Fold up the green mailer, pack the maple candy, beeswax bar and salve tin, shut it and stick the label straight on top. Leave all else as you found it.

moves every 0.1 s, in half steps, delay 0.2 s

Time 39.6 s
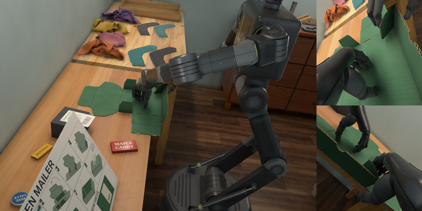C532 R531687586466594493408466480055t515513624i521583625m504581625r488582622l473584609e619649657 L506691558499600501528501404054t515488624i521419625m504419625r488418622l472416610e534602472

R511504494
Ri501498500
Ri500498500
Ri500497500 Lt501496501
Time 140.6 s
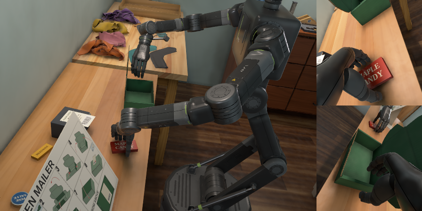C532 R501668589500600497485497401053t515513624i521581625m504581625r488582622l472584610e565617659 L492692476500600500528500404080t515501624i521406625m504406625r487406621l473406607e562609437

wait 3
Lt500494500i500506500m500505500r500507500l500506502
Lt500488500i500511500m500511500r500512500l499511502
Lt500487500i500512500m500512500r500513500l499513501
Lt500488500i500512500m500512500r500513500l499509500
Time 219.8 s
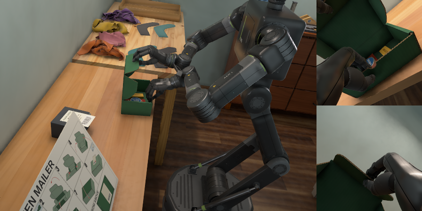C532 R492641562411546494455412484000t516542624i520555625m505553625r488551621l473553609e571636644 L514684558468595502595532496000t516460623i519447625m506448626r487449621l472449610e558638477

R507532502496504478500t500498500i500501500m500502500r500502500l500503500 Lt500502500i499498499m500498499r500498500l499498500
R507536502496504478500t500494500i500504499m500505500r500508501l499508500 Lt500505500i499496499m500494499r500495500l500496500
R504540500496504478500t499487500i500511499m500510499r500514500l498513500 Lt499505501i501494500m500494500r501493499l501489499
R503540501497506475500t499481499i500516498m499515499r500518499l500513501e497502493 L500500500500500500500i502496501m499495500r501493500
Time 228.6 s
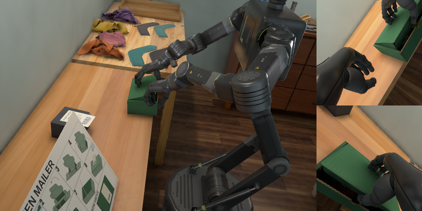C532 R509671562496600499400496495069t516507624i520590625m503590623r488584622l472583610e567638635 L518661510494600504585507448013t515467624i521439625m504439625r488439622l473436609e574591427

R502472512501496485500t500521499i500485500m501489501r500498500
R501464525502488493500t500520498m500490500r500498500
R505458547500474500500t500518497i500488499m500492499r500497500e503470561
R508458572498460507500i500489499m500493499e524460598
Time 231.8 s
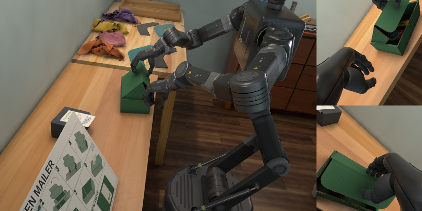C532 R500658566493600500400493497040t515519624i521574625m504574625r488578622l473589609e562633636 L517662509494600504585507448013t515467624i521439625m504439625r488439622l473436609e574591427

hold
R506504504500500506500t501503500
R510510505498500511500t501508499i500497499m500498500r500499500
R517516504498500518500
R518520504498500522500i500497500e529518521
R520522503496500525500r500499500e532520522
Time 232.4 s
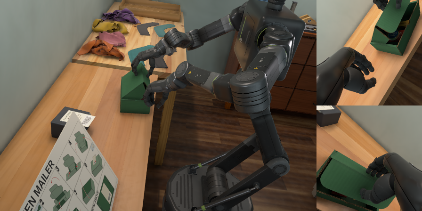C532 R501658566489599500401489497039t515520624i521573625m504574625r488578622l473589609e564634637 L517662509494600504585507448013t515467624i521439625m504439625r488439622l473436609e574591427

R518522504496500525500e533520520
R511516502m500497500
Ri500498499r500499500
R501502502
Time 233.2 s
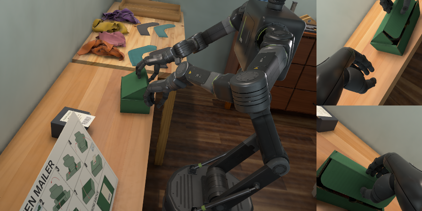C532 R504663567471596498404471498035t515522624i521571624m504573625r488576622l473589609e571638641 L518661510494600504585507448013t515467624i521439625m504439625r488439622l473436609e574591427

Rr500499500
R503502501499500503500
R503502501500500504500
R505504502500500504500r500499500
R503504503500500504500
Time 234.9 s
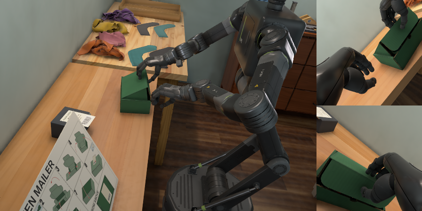C532 R505664567468595497405468498034t515523624i521571625m504573625r488573622l473589609e572639642 L523666519460590520580545459013t515467624i521439625m504439625r488439622l473436609e582606426

Rm500497500 L511518581512466532500e483624596
L509518593509460529500e485632625
Rr500499500 L506520596505458526500e493626646
Rm500497499 L501516589503460520500e498600644
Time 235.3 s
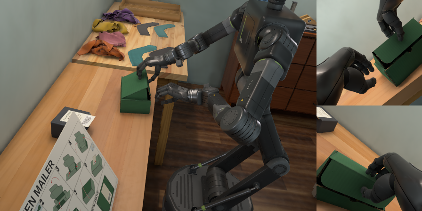C532 R505664567468595497405468498033t515523624i521571625m504572625r488572622l473589609e572639642 L524669533437575518573566480013t515467624i521439625m504439625r488439622l473436609e581629440

L493514577501468515500
Rr500499500 L479510557500478511500
L468510540498486507500
L466508519499492503500
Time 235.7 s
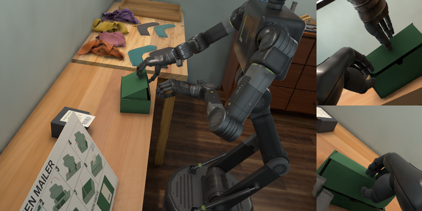C532 R505664567468595497405468498033t515524624i521570625m504572625r488571622l473589609e572639642 L524672548425567503567575498013t515467624i521439625m504439625r488439622l473436609e580649467

L472506506
Rr500499500 L480506497
L482506496
Rt500504500 L484504497
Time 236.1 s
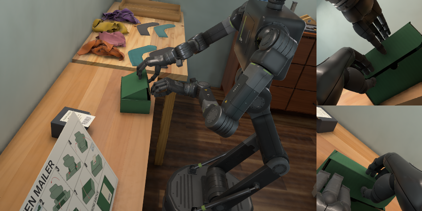C532 R505664567468595497405468498033t515524624i521570625m504572625r488570622l473589609e572639642 L517674553423564497564577502013t515467624i521439625m504439625r488439622l473436609e578652476

Rt500504500i500499500m500499500 L487504499
Rr499499500
hold
Rt500502500i500497500m500498500 Li500499501
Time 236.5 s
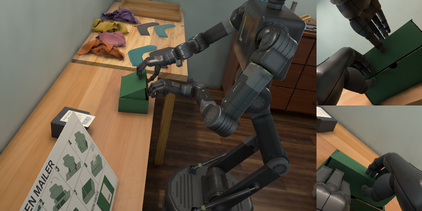C532 R504664567468595497405468498028t515528623i521570625m504571624r488569622l473589609e572639642 L514675553424564497564577502012t515467624i521440625m504439625r488439622l473436609e577652476

Rr500499500
hold
Rt500502500i500497500m500497500
Rr500499500 Li500498500
Rt500503500 L499498498
Rt500504499i500497499m500497499 Li500497500
Ri500496499r500499500
Rm500496499
Rt500501500i500498500m500497500 Li500498501
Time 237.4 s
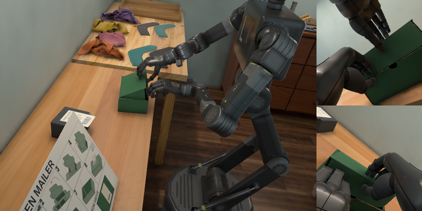C532 R504664567468595497405468498024t515530624i521568625m504570625r487567622l473589609e572639642 L514675552424564498564576502013t515467624i521439625m504439625r488439622l473436609e577651476

Rt500499500i500499500
R504504499500500504500m500498500 L499500498
R506510500500500511500t500499500i501500500 L499502498
R509516501499500513500t500499500 L500504500
R509516501499500515500 L500504500
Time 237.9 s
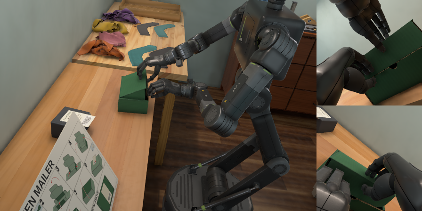C532 R504664567467594497406467498024t515529624i521567625m504569626r487567622l473589609e573639642 L514675552424564498564576502013t515467624i521440625m504439625r488439622l473436609e577651476

R508516499499500515500m500499500
R508518499499500515500t500499501i499500500 Li501497501
R506514500500500511500 L511496496500502500500e497498493
Rt500499500 L526492490500504500500e504496482
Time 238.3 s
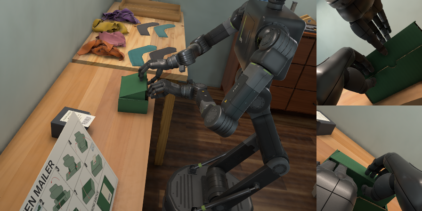C532 R506667567458590497410457498025t515528624i522568625m504569626r487567622l473589609e577642643 L514676552424564498564577502013t515467624i521439625m504439625r488439622l473436609e578652476

Rt500498500i500501500r500502500l501482500 L535488480500508500500i500501500e508492465
L536486471500510500500
Rl499488500 L528484455500516496500i499502499
Rl499497499 L524480440500524489500
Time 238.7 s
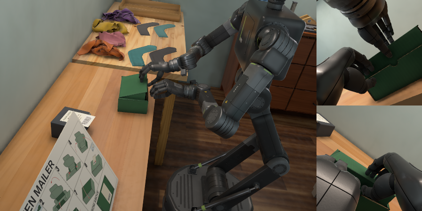C532 R506669567453588497412453498027t515527624i521568625m504569626r487567622l473586610e579643643 L518675551423564500564577500014t515467624i522437626m504439625r488439622l473436609e578651472

Rm500499499l499499500 L519476418497532482500e504418368
L517474402495540474500e508382350
Rm500498499 L502472408492538467500e507368365
L483474432490528461500e495380406
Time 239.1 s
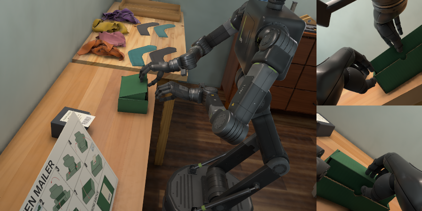C532 R506669567453588497412453498029t515525624i521569625m504569626r487568622l472572609e579643643 L524671540429569511569572489013t515467624i521439625m504439625r488439622l473436609e580642454

L468474454486522458500
Rm500498500 L465476464482520458500
L463476463480518458500
L465478464480518458500
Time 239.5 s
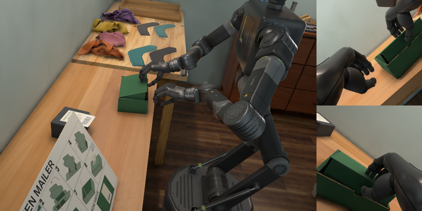C532 R506669567453588497412453498029t515525624i521569625m504569625r487569622l472571610e579643643 L522667525452586518580552469013t515467624i521439625m504439625r488439622l473436609e579618433

L464478462480518458500
Rm500498500 L465478464479518461500
L474482476484514470500
L490490491492508484500
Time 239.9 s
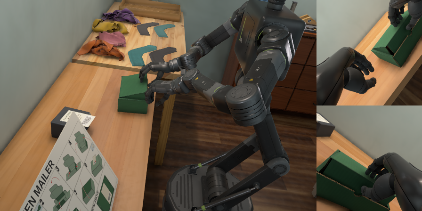C532 R506669567453588497412453498029t515525624i521569625m504569625r487569622l472571610e579643643 L517664518476596512585526455013t515467624i521439625m504439625r488439622l473436609e575601429

hold
L503498501
hold
Rt500497500i500503500m500502500r500504500l500503500
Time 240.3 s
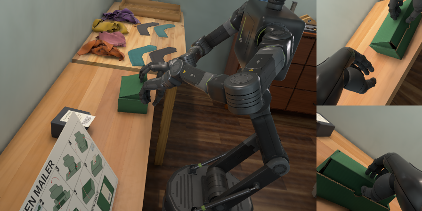C532 R506669567453588497412453498028t515525624i521569625m504568625r487569622l472571610e579643643 L513661513494600504584507446013t515467624i521439625m504439625r488439622l473436609e571595430

R503504501501500497500t500491500i500508500m500509500r500509500l500509500
R503506501502498495500t500486500i500513500m500516500r500512500l500514500
R504504500503498490500t500485500i500515500m501516500r500513500l500514500
R504500500502500489500i500510500m500512500r500510500
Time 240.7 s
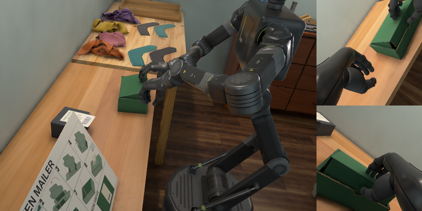C532 R507669567454589498411454497038t515520625i521574625m504573625r487574622l472577610e579643643 L513661513494600504584507446013t515467624i521439625m504439625r488439622l473436609e571595430

R506498500501500487500m500505500
R507498502501500485500m500501500r500503500
R507498502501500485500m500499500l500501500
R507498502499500485500e487490499
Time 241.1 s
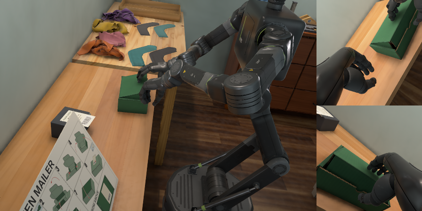C532 R508670567462592499408462496064t514508625i521586625m504587625r487586622l472588610e578643643 L513661513494600504584507446013t515467624i521439625m504439625r488439622l473436609e571595430

R509500501499500485500
R510500503501500485500
R511502502501500485500
R509502501501500485500
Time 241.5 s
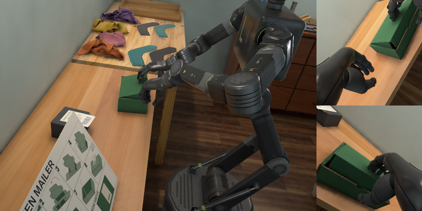C532 R509670567471596499404471496065t514507624i521587625m504588625r487587622l472588610e575641642 L513661513494600504584507446013t515467624i521439625m504439625r488439622l473436609e571595430

R509504501501500487500m500497500
R507502502500500489500i500499500m500496500
hold
R503500503
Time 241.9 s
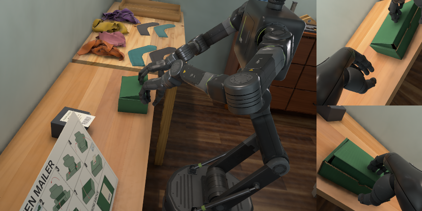C532 R511671567481598500402481496065t514507624i521587625m504589625r487587622l472588610e574640641 L513661513494600504584507446013t515467624i521439625m504439625r488439622l473436609e571595430

Rm500495499
R503500503499500498500
hold
Rm500496500
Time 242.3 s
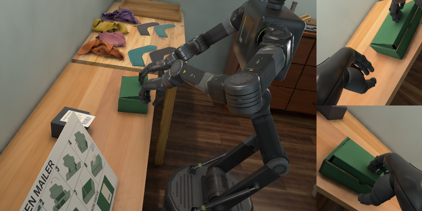C532 R511671567482598499402482496065t514507624i521586625m504587625r487587622l472588610e574640641 L513661513494600504584507446013t515467624i521439625m504439625r488439622l473436609e571595430

R501500502
R501504502501500491500
R501510502501500478500
R499512503500500472500
R501514502501500474500
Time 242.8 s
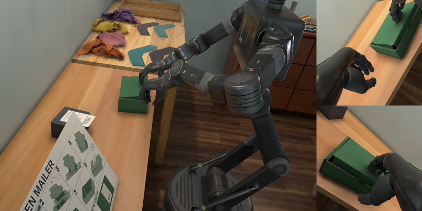C532 R512672567484599499401484496064t514507624i521586625m504586625r487587622l472588610e573640641 L513661513494600504584507446013t515467624i521439625m504439625r488439622l473436609e571595430

R500514500501500480500
R503512501501500485500m500499501
R501508502m500502501
Rm500503500
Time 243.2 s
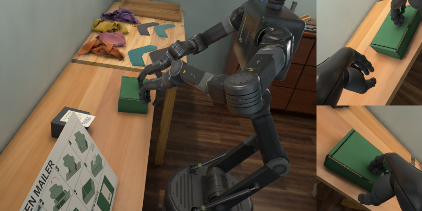C532 R512675567501600500400501496063t514507624i521587625m504583625r487587622l472588610e570639638 L513661513494600504584507446013t515467624i521439625m504439625r488439622l473436609e571595430

hold
R503506501m500504500
hold
hold
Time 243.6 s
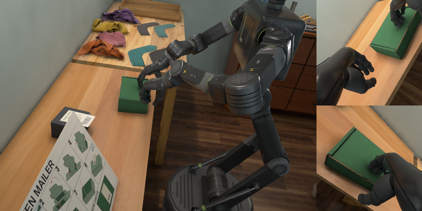C532 R512675567504600500400504496064t514507624i521587625m504585625r487587622l472588610e570639638 L513661513494600504584507446013t515467624i521439625m504439625r488439622l473436609e571595430

R503484501i501499500m500502500
R503464503e484484504
R500448506500498500500
R497448516501492502500m500499500
R494452534500480504500i499500500
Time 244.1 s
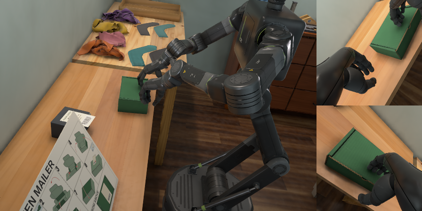C532 R512672567505600500400505496064t514507624i521586625m504587625r487587622l472588610e569638638 L513661513494600504584507446013t515467624i521439625m504439625r488439622l473436609e571595430

R489454557497466510500
R484460583495452515500
R482464594496446517500
R487474569496462512500
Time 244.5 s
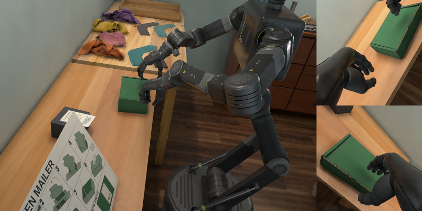C532 R510663573502600500401502483064t514507624i521586625m504587625r487587622l472588610e568633646 L513661513494600504584507446013t515467624i521439625m504439625r488439622l473436609e571595430

hold
hold
R501500497
hold
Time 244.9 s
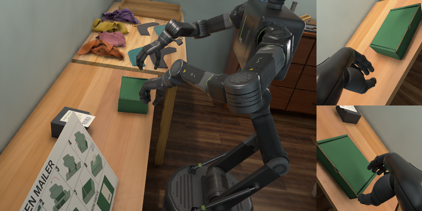C532 R507658586494600497409493458064t514507624i521586625m504587625r487587622l472588610e575625662 L513661513494600504584507446013t515467624i521439625m504439625r488439622l473436609e571595430

hold
B501500500
B508498501
B522496502
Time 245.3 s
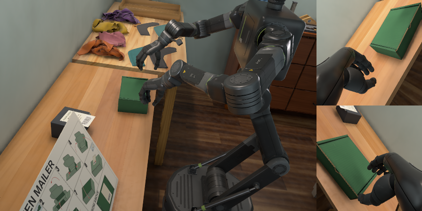C532 R507658585494600497409493459064t514507624i521586625m504587625r487587622l472588610e576626662 L513661513494600504584507446013t515467624i521439625m504439625r488439622l473436609e571595430

B536494503
B545492504
B547492504
B541493504
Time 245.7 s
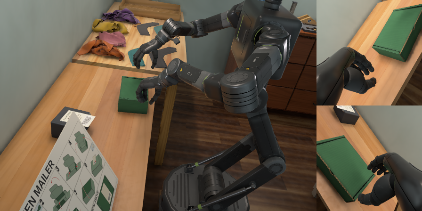C532 R501657586493600497409493458064t514507624i521586625m504587625r487587622l472588610e567626663 L507661514493600504584508447013t515467624i521439625m504439625r488439622l473436609e564595431

B529495503
B514497501
hold
hold
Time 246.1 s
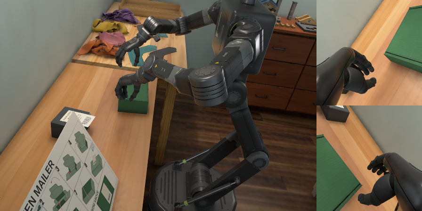C532 R481659589495600497410494457064t514507624i521586625m504587625r487587622l472588610e549626667 L488662517495600504585507448013t515467624i521439625m504439625r488439622l473436609e549595434

hold
hold
hold
hold
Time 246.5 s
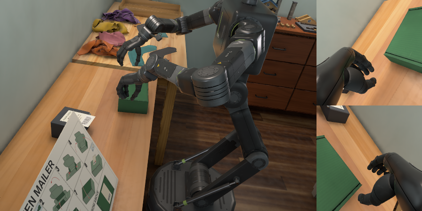C532 R483657589493600497410493457064t514507624i521586625m504587625r487587622l472588610e549626667 L490661517493600504585508448013t515467624i521439625m504439625r488439622l473436609e548595434

hold
hold
L487502471517496511500t500503500i500497500m500497500r500497500l500497500
L469508441531490520500t500506500i500495500m500494500r500495500l500495500
